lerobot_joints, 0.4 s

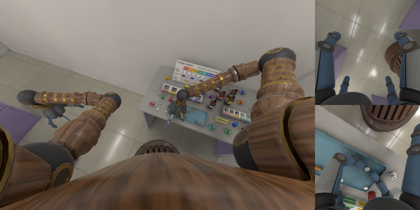R joints 45 84 -136 127 54 -59 46, 422 -185 5, 0 0 -100, 66 75 0, 26, tips 0 -23 163, 146 0 157, 0 22 163, -146 0 158. L joints -7 47 86 105 -48 -102 42, 437 652 71, 0 0 -100, 69 -73 0, 195, tips 0 110 179, 110 0 179, 0 -110 179, -110 0 179. Torso joints 416. Camera 98 -4 839, 44 -4 -90, -8 -100 0
{"right_j1.pos": 44.5, "right_j2.pos": 84.5, "right_j3.pos": -135.8, "right_j4.pos": 127.0, "right_j5.pos": 53.7, "right_j6.pos": -59.1, "right_j7.pos": 46.2, "right_grip.pos": 13, "right_thumb_x.pos": 0.0, "right_thumb_y.pos": -22.9, "right_thumb_z.pos": 163.0, "right_index_x.pos": 146.3, "right_index_y.pos": -0.1, "right_index_z.pos": 157.3, "right_middle_x.pos": -0.2, "right_middle_y.pos": 22.4, "right_middle_z.pos": 162.5, "right_ring_x.pos": -145.8, "right_ring_y.pos": 0.1, "right_ring_z.pos": 157.5, "left_j1.pos": -7.1, "left_j2.pos": 47.2, "left_j3.pos": 86.4, "left_j4.pos": 105.0, "left_j5.pos": -48.3, "left_j6.pos": -102.5, "left_j7.pos": 41.8, "left_grip.pos": 100, "left_thumb_x.pos": 0.0, "left_thumb_y.pos": 109.7, "left_thumb_z.pos": 178.9, "left_index_x.pos": 109.8, "left_index_y.pos": 0.0, "left_index_z.pos": 178.8, "left_middle_x.pos": 0.0, "left_middle_y.pos": -109.8, "left_middle_z.pos": 178.8, "left_ring_x.pos": -109.8, "left_ring_y.pos": 0.0, "left_ring_z.pos": 178.8, "t1.pos": 415.6}

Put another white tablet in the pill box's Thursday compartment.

{"right_j1.pos": 44.4, "right_j2.pos": 84.4, "right_j3.pos": -135.8, "right_j4.pos": 126.9, "right_j5.pos": 54.0, "right_j6.pos": -59.2, "right_j7.pos": 46.2, "right_grip.pos": 7, "right_thumb_x.pos": 0.0, "right_thumb_y.pos": -16.3, "right_thumb_z.pos": 163.0, "right_index_x.pos": 146.3, "right_index_y.pos": -0.1, "right_index_z.pos": 157.5, "right_middle_x.pos": -0.2, "right_middle_y.pos": 16.7, "right_middle_z.pos": 162.9, "right_ring_x.pos": -145.9, "right_ring_y.pos": 0.1, "right_ring_z.pos": 157.5, "left_j1.pos": -7.1, "left_j2.pos": 47.2, "left_j3.pos": 86.4, "left_j4.pos": 105.0, "left_j5.pos": -48.4, "left_j6.pos": -102.5, "left_j7.pos": 41.8, "left_grip.pos": 100, "left_thumb_x.pos": 0.0, "left_thumb_y.pos": 109.7, "left_thumb_z.pos": 178.9, "left_index_x.pos": 109.8, "left_index_y.pos": 0.0, "left_index_z.pos": 178.8, "left_middle_x.pos": 0.0, "left_middle_y.pos": -109.8, "left_middle_z.pos": 178.8, "left_ring_x.pos": -109.8, "left_ring_y.pos": 0.0, "left_ring_z.pos": 178.8, "t1.pos": 415.5}
